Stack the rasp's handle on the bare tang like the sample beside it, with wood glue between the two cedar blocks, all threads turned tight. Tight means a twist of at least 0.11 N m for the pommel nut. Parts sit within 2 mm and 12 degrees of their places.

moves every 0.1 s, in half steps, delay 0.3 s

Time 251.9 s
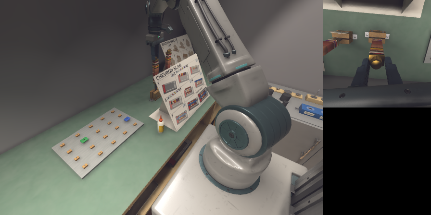C539 R489576454500600500463500407028e513496372

R502500500500388498500
R500500500498386500500
R500500498498386500500
R500500500500386500500
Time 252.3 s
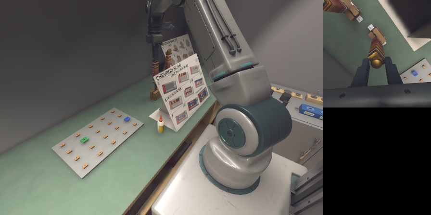C539 R489575454500600500541500409028e517496373

R500500500500388500500
R500500500500388500500
R500500500500414500500
R500500500500456500500
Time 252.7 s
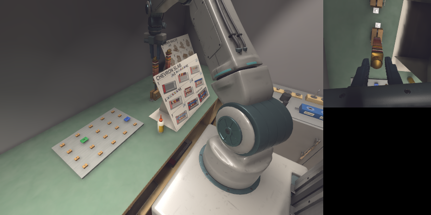C539 R489575454500600500594500466028e522495375

hold
R500500500500500500486
R500500500
hold
